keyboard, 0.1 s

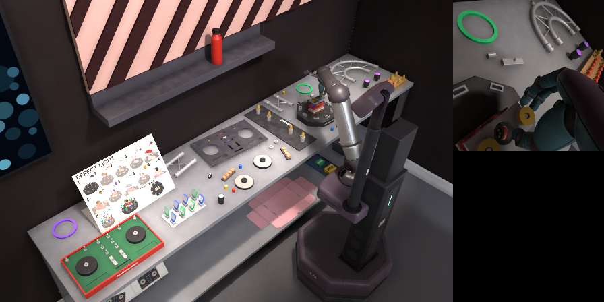R 548 1448 2105, -1 100 -2, 46 2 89, 33, tips 15 23 124, 24 71 125, 6 70 125, -10 41 65, -22 40 58. Base. Camera 1588, -1 67 75, 100 1 0

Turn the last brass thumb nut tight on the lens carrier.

> w1 q9
